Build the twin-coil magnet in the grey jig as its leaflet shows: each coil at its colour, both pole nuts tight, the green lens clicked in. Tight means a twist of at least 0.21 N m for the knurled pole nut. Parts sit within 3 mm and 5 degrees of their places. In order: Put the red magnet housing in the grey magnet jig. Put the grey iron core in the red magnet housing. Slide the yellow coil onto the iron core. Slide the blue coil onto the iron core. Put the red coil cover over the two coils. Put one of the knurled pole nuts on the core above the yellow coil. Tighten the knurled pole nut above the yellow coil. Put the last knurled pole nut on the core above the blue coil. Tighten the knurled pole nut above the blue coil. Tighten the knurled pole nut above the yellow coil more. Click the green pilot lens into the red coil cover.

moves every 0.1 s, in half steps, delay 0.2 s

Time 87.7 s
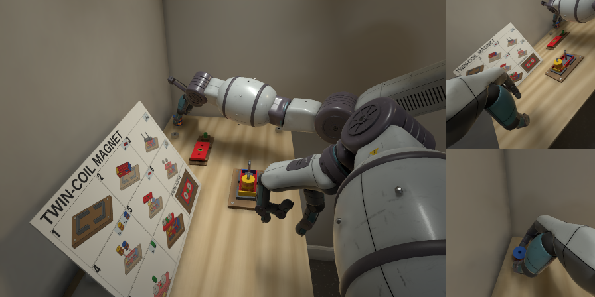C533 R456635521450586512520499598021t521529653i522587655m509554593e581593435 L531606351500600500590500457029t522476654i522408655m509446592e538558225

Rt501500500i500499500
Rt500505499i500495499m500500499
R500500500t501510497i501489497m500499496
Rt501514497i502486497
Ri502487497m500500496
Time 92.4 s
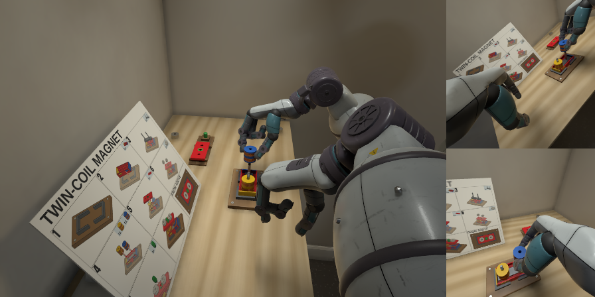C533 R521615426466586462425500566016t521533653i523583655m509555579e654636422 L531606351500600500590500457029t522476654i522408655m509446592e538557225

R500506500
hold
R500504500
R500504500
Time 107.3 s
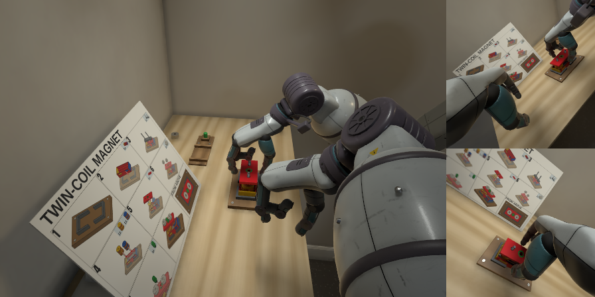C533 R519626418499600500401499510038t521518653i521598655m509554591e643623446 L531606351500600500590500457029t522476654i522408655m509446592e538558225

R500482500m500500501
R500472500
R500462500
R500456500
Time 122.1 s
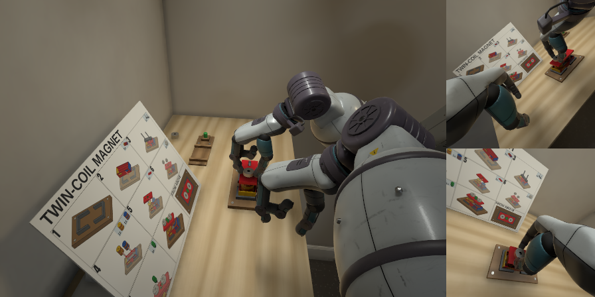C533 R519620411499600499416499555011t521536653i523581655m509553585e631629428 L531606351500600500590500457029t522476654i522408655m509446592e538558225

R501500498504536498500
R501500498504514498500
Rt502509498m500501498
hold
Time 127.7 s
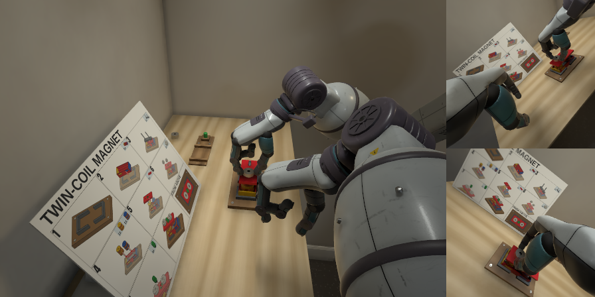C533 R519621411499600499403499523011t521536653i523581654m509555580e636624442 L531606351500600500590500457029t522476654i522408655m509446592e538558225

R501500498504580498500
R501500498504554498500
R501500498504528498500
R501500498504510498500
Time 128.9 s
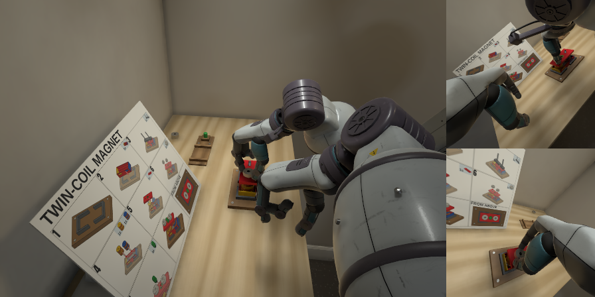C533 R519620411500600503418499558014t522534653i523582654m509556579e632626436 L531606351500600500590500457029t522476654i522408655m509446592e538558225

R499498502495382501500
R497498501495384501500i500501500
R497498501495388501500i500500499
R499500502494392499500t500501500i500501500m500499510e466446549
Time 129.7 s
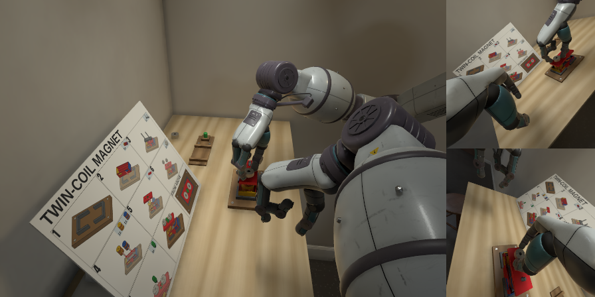C533 R519621411499600501442500419015t521534653i523584655m509554590e631604466 L531606351500600500590500457029t522476654i522408655m509446592e538558225

R501500498498524499500m500500496
R501498498500544500500t501509498i501493498m500500496
R502498501500566500500i501494499m500500496
R502500501500586500500m500500496e544540473
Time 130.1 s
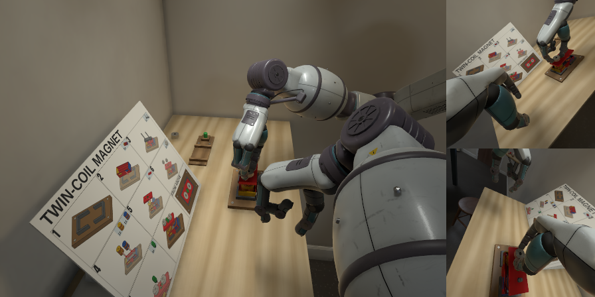C533 R519621411500600499441499420012t521535653i523581654m509554587e633605466 L531606351500600500590500457029t522476654i522408655m509446592e538558225

R501500498502602501500m500500496
R501500498502610501500e518562431
R501500498502616501500m500501497
R500500500503618502500
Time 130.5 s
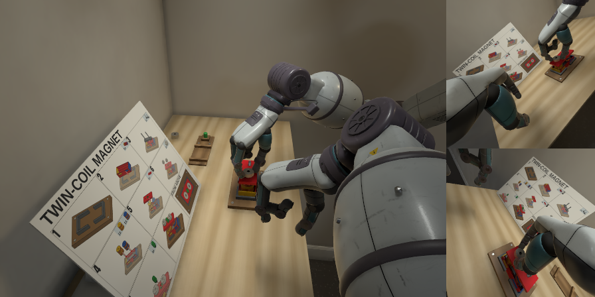C533 R519621411500600500404500471011t521536653i524582654m509554581e639615457 L531606351500600500590500457029t522476654i522408655m509446592e538558225

R500498500504616500500
R501498498504612500500
R499500497505594499500
R499500497504568498500t500507499
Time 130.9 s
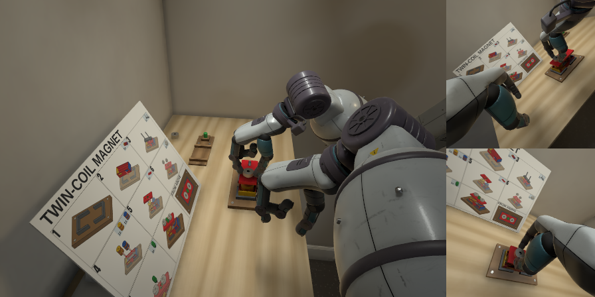C533 R519621411499600499414500552012t522536653i524582654m509555579e631627434 L531606351500600500590500457029t522476654i522408655m509446592e538558225

R500500500504532498500t500503499i500497499e473506460
R502498501504494498500t501500500i501500500
R501500503503450499500t501500500i500501500
R501498503500410500500t501499500
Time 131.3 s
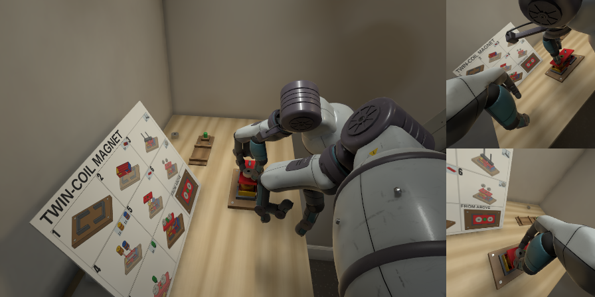C533 R519621411499600501440499580012t521536653i523582654m509555579e626628425 L531606351500600500590500457029t522476654i522408655m509446592e538558225

R501498503500388500500t500499500i500501500e563464615
R501498503499380502500
R499498502497380501500
R499498502495384501500
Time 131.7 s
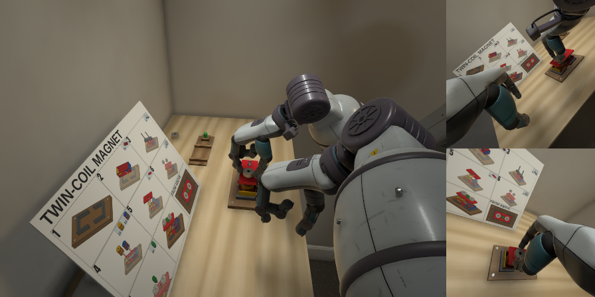C533 R519621411500600503404499527015t522534653i524584654m509555579e637621447 L531605351500600500590500457029t522476654i522408655m509446592e538558225

R497496501493386500500e496438577
R499500502494388499500i500499500
R497498501496400500500t499500500i499499500m500499514
R497498501496424500500t499501500i498501500
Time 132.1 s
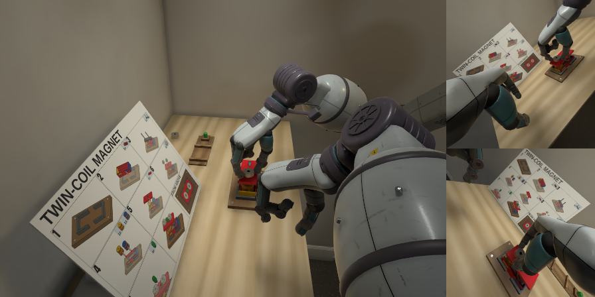C533 R519621411500600502416501446015t522534653i524584654m509555579e636608464 L531606351500600500590500457029t522476654i522408655m509446592e538558225

R498498499494452499500t500505499i500497499m500500509
R500498500496484500500t501508499i501494499m500501497
R500500500498512499500t500509498i501492499m500500496
R500500500498536499500m500500496e524518491
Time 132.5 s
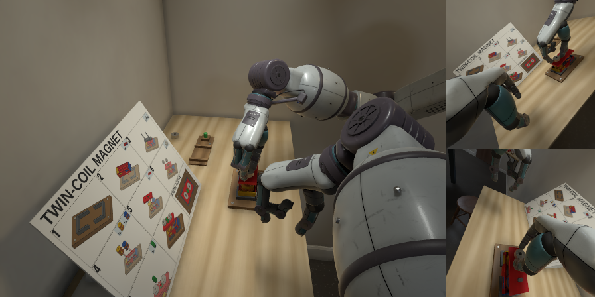C533 R519621412499600500450499413013t522535653i523583654m509554592e630603466 L531606351500600500590500457029t522476654i522408655m509446592e538558225

R500500500500556500500t501509498i501493499m500500496
R501500498500578500500t502509498i501493498
R501500498502596501500m500500496e539546463
R501500498502608501500m500500496
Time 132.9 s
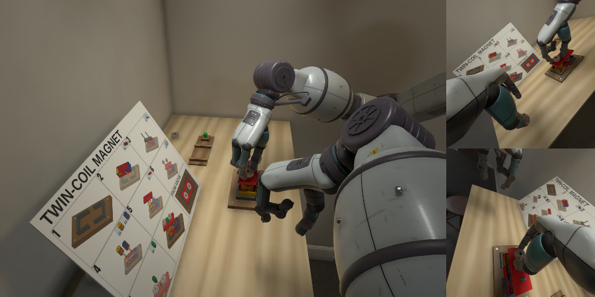C533 R519621412500600500426500433011t521536653i524581654m509555585e636608464 L531606351500600500590500457029t522476654i522408655m509446592e538558225

R501500498502612501500
R500500500502616501500m500500497e481564400
R500500500504618500500
R501500498504614500500t502509498m500501498
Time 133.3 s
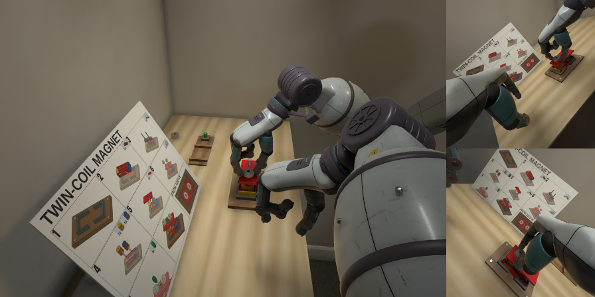C533 R519621411500600499400500504011t521537653i524582654m509555581e638620449 L531605351500600500590500457029t522476654i522408655m509446592e538558225

R501498498505602499500
R501498498505578499500
R501500498505554499500
R501500498504528498500
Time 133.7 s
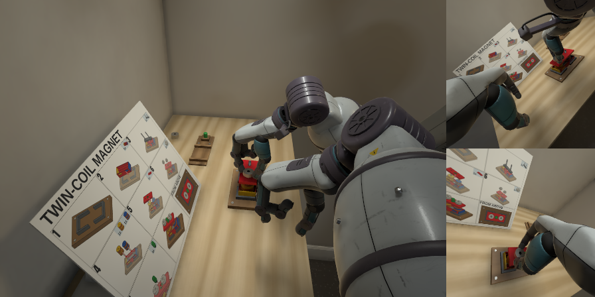C533 R519621411499600500431499573011t521537653i524582654m509555579e627628427 L531606351500600500590500457029t522476654i522408655m509446592e538558225

hold
Rt502505499i500496499
Rt502503500i500497500m500500502
R499498502500494500500t501502500i500498500m500500501
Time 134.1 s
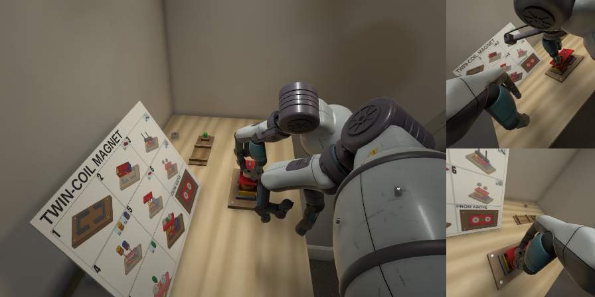C533 R519621411500600501445499584011t521537653i523582654m509556579e624628423 L531606351500600500590500457029t522476654i522408655m509446592e538558225

R499498502500480500500t499501500i500499500
R501500503500458500500t499500500i500500499m500500499
R501500503500424500500
R501498503500396500500t499500500i500501500
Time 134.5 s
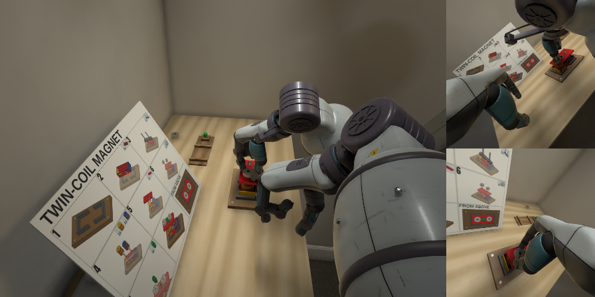C533 R519620411500600502437498577013t522536653i523583655m509556580e627628428 L531606351500600500590500457029t522476654i522408655m509446592e538558225

R501498503497382501500t499500499e563454620
R499498502495380501500
R499498502495384501500
R499498502495386501500
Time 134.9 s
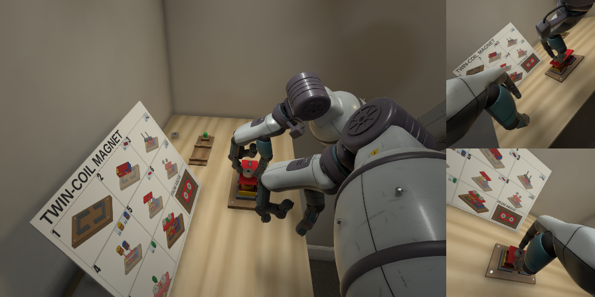C533 R519621411501600503401500514014t521535653i523584654m509555579e638619450 L531605351500600500590500457029t522476654i522408655m509446592e539557225

R500500500495388501500i500499500e484442565
R497500501493394500500i500500501m500499514
R497500501494414499500t501499500
R497498501496438500500t501502500i500498500m500500510
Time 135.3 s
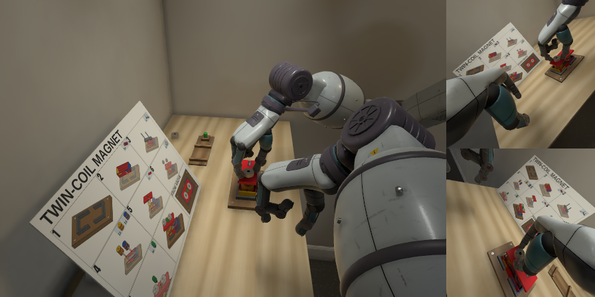C533 R519621411499600502423501437014t521535653i523584654m509555580e635607465 L531606351500600500590500457029t522476654i522408655m509446592e538558225

Rt501506499i501494498m500500499
R501498498497500498500t501510498i501490497m500499496
R500498500498528499500m500500496
R500500500500548500500i501494499m500500496e531522491
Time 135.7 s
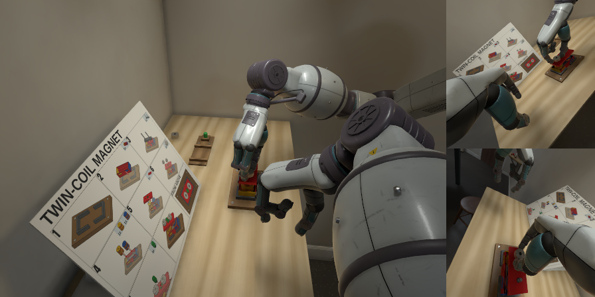C533 R519621412499600500450499413012t522535653i523581654m509554590e630603467 L531606351500600500590500457029t522476654i522408655m509446592e538558225

R503500499500572500500m500500496
R503500499500590500500m500500496
R501500498502602501500m500500496e532550451
R500500500502606501500
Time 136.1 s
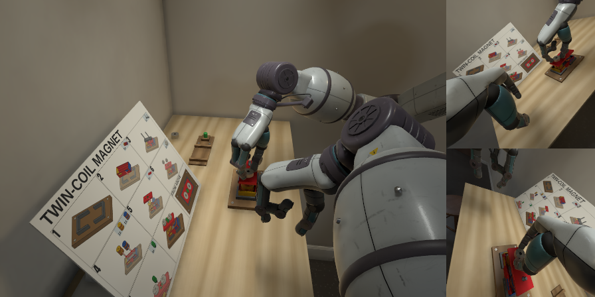C533 R519621412500600499419500441011t521536652i524581654m509554585e638609464 L531606351500600500590500457029t522476654i522408655m509446592e538558225

R501500498502612501500i500492498m500500496
R501500498502616501500
R501500498504616500500
R500500500505610499500m500502498
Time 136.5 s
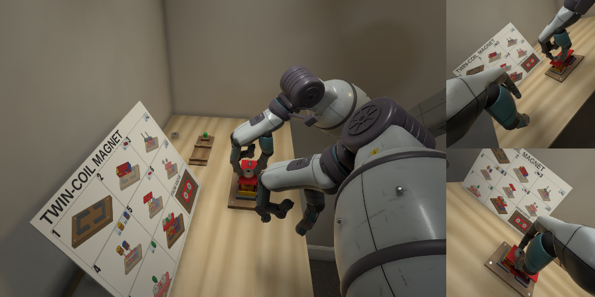C533 R519621411500600499401500515011t521537653i523581654m509554581e637621446 L531606351500600500590500457029t522476654i522408655m509446592e538558225

R501498498505590499500
R501498498505566499500i501494499
R500500500504528498500t500503499i500497499m500499501e475506464
R500500500504490498500t501500500i500500499
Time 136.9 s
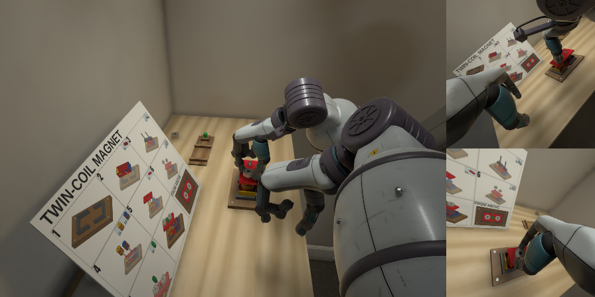C533 R519621411499600500435499576012t522536653i523581654m509556578e626628427 L531606351500600500590500457029t522476654i522408655m509446592e538558225

R501500503503444499500t500499500i500501500
R501498503501406498500
R502498504500386500500t500499500i500501500e565462616
R501498503497380501500
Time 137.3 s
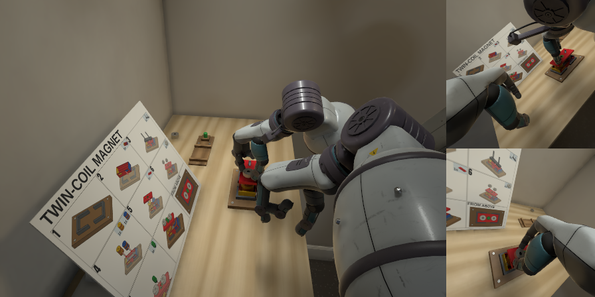C533 R519621411500600502422498562014t522535653i523583654m509555579e632626435 L531606351500600500590500457029t522476654i522408655m509446592e538558225

R499498502495382501500t500499500
R497498501495384501500
R499498502495386501500e496436577
R499500502496390500500i500499500m500499501
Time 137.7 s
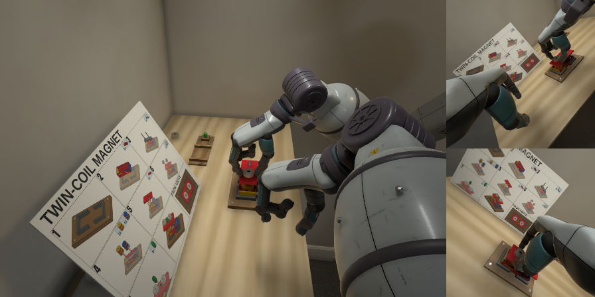C533 R519621411500600503402500482015t522534653i523584654m509555579e639614458 L531605351500600500590500457029t522476654i522408655m509446592e538558225

R499500502494402499500t499501501i500500501m499500514
R497500501494426499500t499500500i499502500
R498498499496454500500t499504500i500498500m500501508
R501498498498486499500t500501500i500498500m500501503
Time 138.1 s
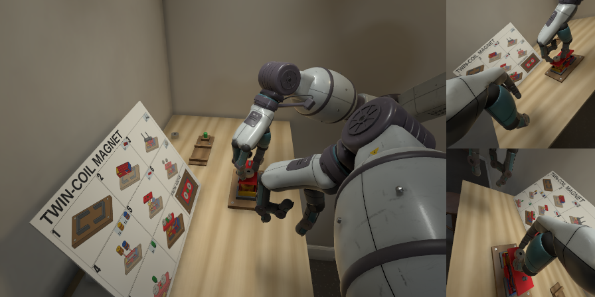C533 R519621412499600501439500420014t522534653i523584655m509553587e631603467 L531606351500600500590500457029t522476654i522408655m509446592e538558225

R500498500498514499500t499500500i501497500m500500501
R500500500498538499500t500501500i500501500e526518492
R502500501500560500500t500505499i500497499m500500499
R503500499500582500500t501509498i500494499m500499496
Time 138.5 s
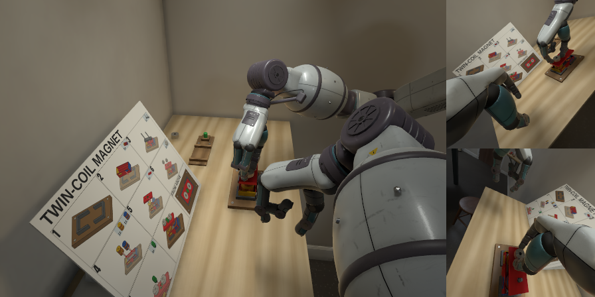C533 R518621412500600500443499418014t521534653i523583655m508554593e632604466 L531606351500600500590500457029t522476654i522408655m509446592e538557225

R503500499502596501500t501510498i501492499e539548463
R501500498502604501500m500500496
R501500498502608501500i501492498m500500496
R499500497503614502500t502508498i501491498m500500496
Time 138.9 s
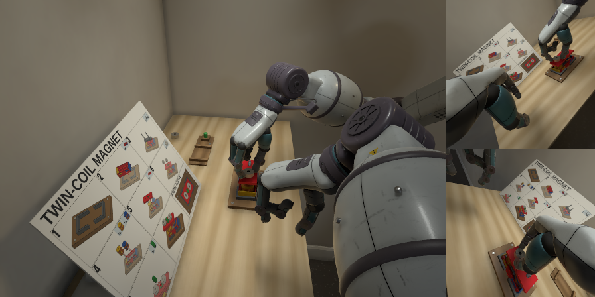C533 R519621412500600500406500465010t521537653i523582655m509554589e639613459 L531606351500600500590500457029t522476654i522408655m509446592e538558225

R501500498504618500500m500500496
R501498498504614500500t502509498i501492498m500500496
R499500497504602500500
R499500497505578499500t501509498m500500496
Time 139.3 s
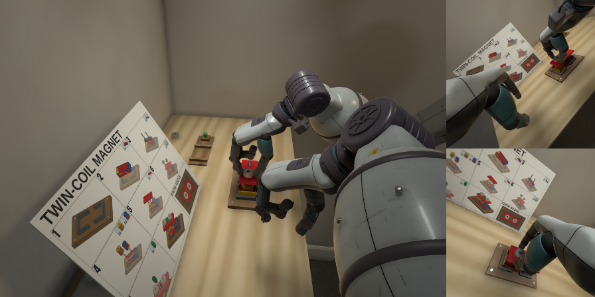C533 R519621411499600499411500545010t521537653i523581655m509554584e633625438 L531606351500600500590500457029t522476654i522408655m509446592e538558225

R501500498504552498500e458510437
R501500498504526498500
Rm500502498
R502500501
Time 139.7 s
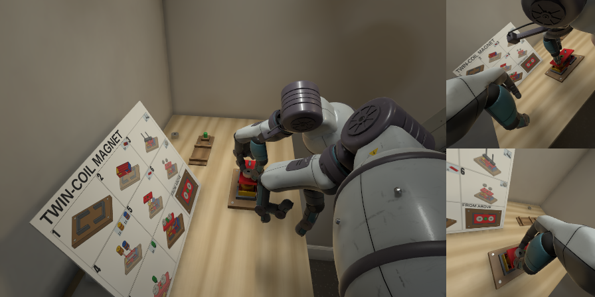C533 R519621411499600500443499582010t521537653i523581654m509554580e625628424 L531606351500600500590500457029t522476654i522408655m509446592e538558225

hold
hold
R499498502500486500500t501508498i501493498
R499498502500466500500t500504499i500497499
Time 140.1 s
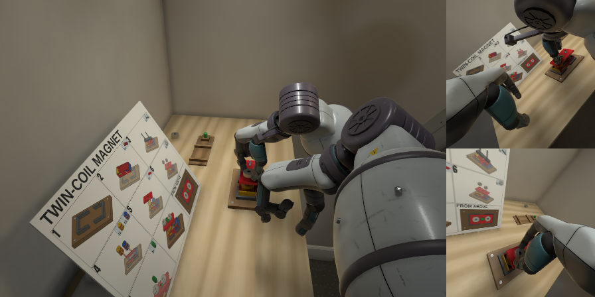C533 R519621411500600502444498583011t521537653i523581654m509556578e624628425 L531606351500600500590500457029t522476654i522408655m509446592e538558225

R499498502500430500500t500499500i501500500
R499498502498398499500i500501500
R501498503497382501500t500499500e566458619
R501498503496380502500i499501500
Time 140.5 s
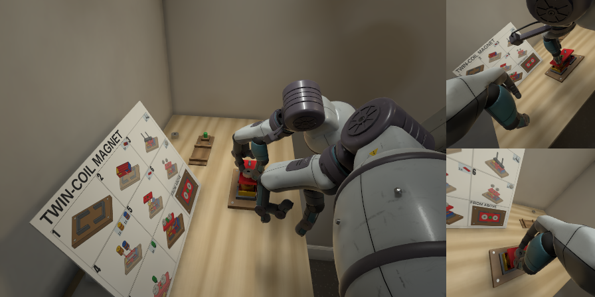C533 R519621411500600503418499558013t522535653i523582654m509556578e632625437 L531606351500600500590500457029t522476654i522408655m509446592e538558225

R499498502495382501500t500499500i500502500
R500498500495386501500t499498500
R500498500493388500500i500501500e489440568
R497500501494390499500t500501500m500498509
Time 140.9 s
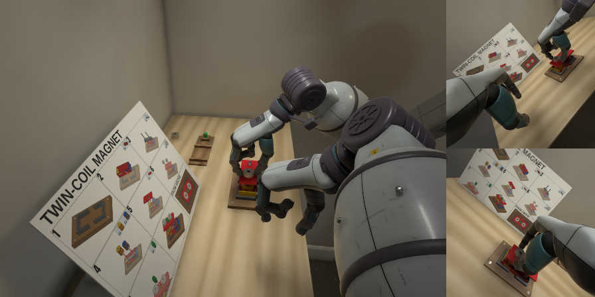C533 R519621411500600503403501476015t521534653i523584654m509556578e638612460 L531605351500600500590500457029t522476654i522408655m509446592e538558225

R497500501494408499500i500497500m500498515
R497498501496434500500t501503500i500499500m500499512
R499500497496466500500t501500500i499501500m500501506
R501498498497494501500i500498500
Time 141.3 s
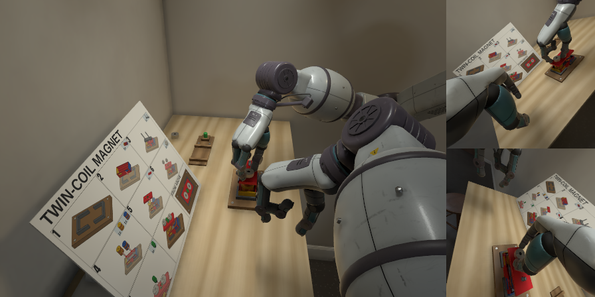C533 R519621412500600501442501419014t521534653i523584655m509554589e631603467 L531606351500600500590500457029t522476654i522408655m509446592e538558225

R501500498498522499500t500501500i500499500
R500498500498544499500t500505499i501496499m500500499
R500500500500566500500t500509498i501494499m500499496e540528484
R500500500500586500500t500510498i501493499
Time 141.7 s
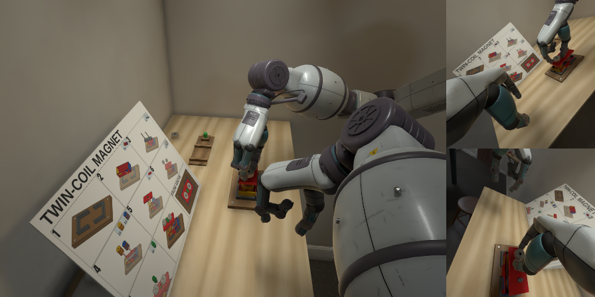C533 R519621412500600500440500420014t522534653i523583655m509555592e633604467 L531606351500600500590500457029t522476654i522408655m509446592e538558225

R501500498502600501500m500500496e537550454
R501500498502606501500t502509498i501493498m500500496
R501500498502610501500i501492498m500500496
R501502498503616502500m500500496
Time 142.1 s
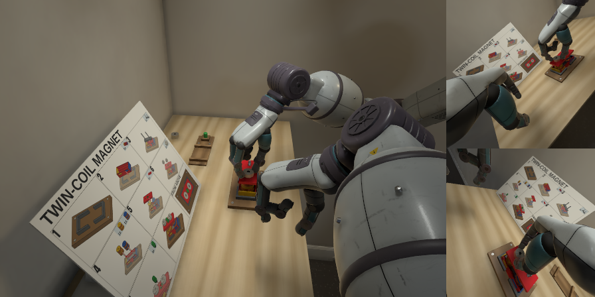C533 R519621412500600500404500471011t520537653i523582655m509554588e639614458 L531605351500600500590500457029t522476654i522408655m509446592e539557225

R501500498504616500500m500500496
R501500498504612500500
R499500497505596499500m500500496
R499500497504572498500
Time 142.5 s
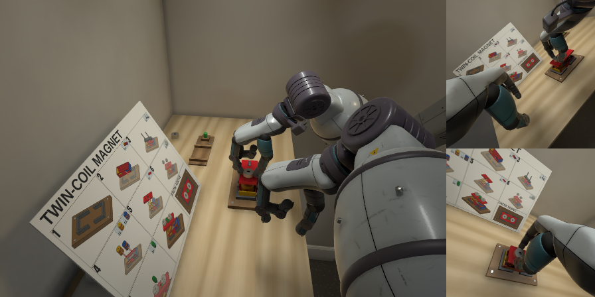C533 R519621411499600499414500550010t522537653i524581654m509554582e632625436 L531606351500600500590500457029t522476654i522408655m509446592e539557225

R501500498504536498500t500505499i500496499m500500499e470512449
R500500500504496498500t501500500i500499500m500500502
R500500500504452498500t501499500i500501500
R501498503503414499500
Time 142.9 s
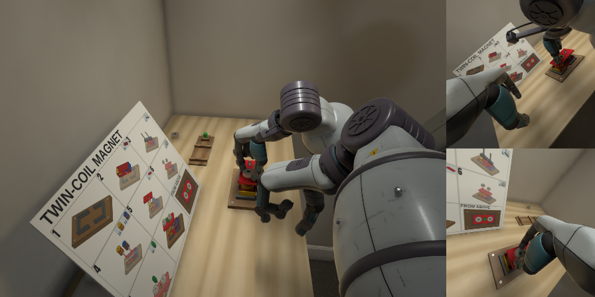C533 R519621411499600501441499581011t521536653i523582654m509554580e626628426 L531606351500600500590500457029t522476654i522408655m509446592e538558225

R501500503500390500500t500499500i500501500
R501498503497380501500i500501500e559450622
R501498503495380501500t499499500
R499498502495384501500
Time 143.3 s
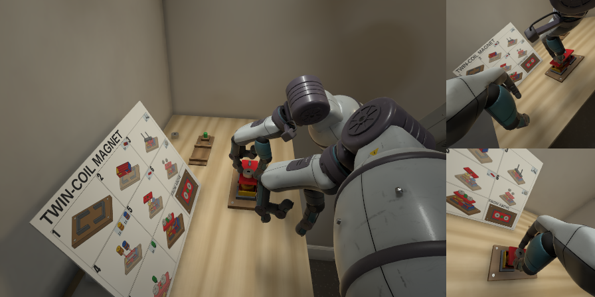C533 R519621411500600503404500529014t522534653i523583654m509554582e636622446 L531605351500600500590500457029t522476654i522408655m509446592e538558225

R497498501495386501500e499438579
R498498499496388500500t500499500m500500502
R499500502494398499500t500501500i500499500m500500511
R499498502494420499500t500502500
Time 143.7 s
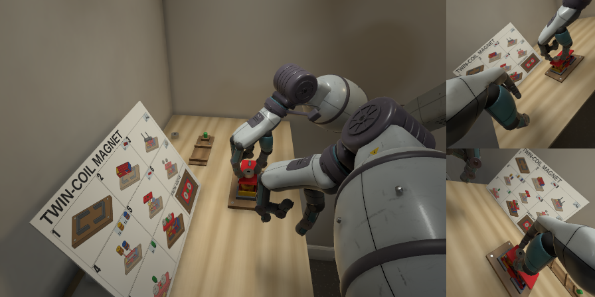C533 R519621411500600502415501448015t521534653i523584655m509554582e636608464 L531605351500600500590500457029t522476654i522408655m509446592e538558225

R499498502496448500500t500506499i500496499m500500505
R498498499496480500500t501509498i501493498m500500497
R498500499498508499500t501509498i501492499
R501500498498534499500m500500496e523518493
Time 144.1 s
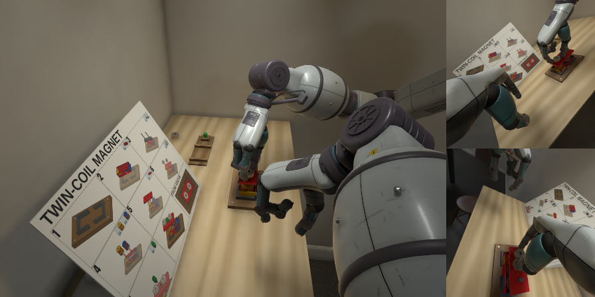C533 R519621412499600500450500413012t522535653i523583654m509554591e630603467 L531606351500600500590500457029t522476654i522408655m509446592e538558225

R503498499500556500500t500508498m500500496
R503500499500578500500t501510498i501492498m500500496
R500500500502594501500m500500496e541544464
R501502498502602501500m500500496
